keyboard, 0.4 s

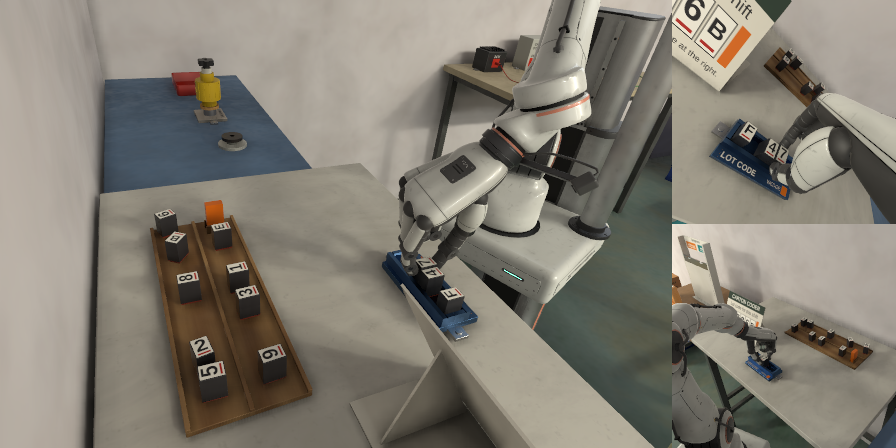R 174 420 551, -4 99 15, -93 2 -37, 11, tips 21 45 176, 22 90 178, 9 64 89, -14 61 79, -31 59 72. Base. Camera 1316, 4 54 84, 100 -7 0

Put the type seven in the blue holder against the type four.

> d9 s21 x11
